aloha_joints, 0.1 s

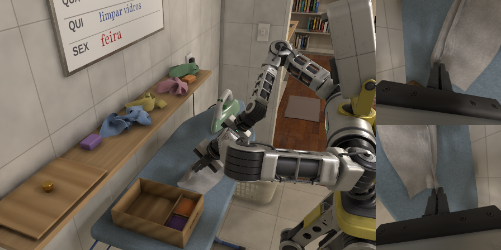R joints 117 26 -127 121 -123 61 25, 469 -91 957, 61 3 -80, 79 -13 60, 2. L joints 104 29 -117 108 -123 55 172, 521 70 940, 57 -14 -81, -79 17 -59, 2. Torso joints 406. Base. Camera 236 941 1653, 30 -81 -50, -94 -33 -2
[1.815, 0.508, -2.039, 1.888, -2.149, 0.966, 2.999, 0.02, 2.036, 0.460, -2.209, 2.119, -2.154, 1.056, 0.430, 0.02, 0.406, 0.000, 0.000, 0.000]

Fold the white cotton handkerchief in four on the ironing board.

[1.720, 0.554, -1.966, 1.933, -2.259, 1.036, 3.008, 0.04, 1.999, 0.431, -2.220, 2.163, -2.236, 1.117, 0.538, 0.03, 0.406, 0.000, 0.000, 0.000]
